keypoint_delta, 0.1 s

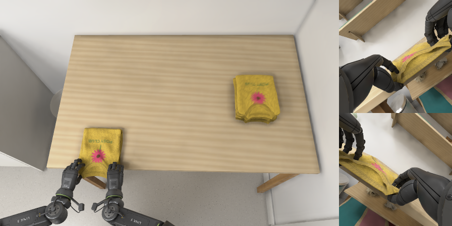R -280 1143 251, -11 78 61, 1 -62 79, 21, tips 13 23 105, 18 56 106, 3 57 106, -10 48 103, -23 56 92. L -414 1144 253, 17 78 60, -7 61 -79, 31, tips 13 -23 105, 18 -58 106, 3 -75 105, -11 -53 103, -24 -50 92. Base. Camera 1952, -3 91 41, 100 4 0

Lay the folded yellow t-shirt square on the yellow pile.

R500500502500489515500512485t499504500i500493500m500493500r500494499l500494500 L500498501500495506500503496t500496500i500506500m499500500r500507499l501505500 B500500500
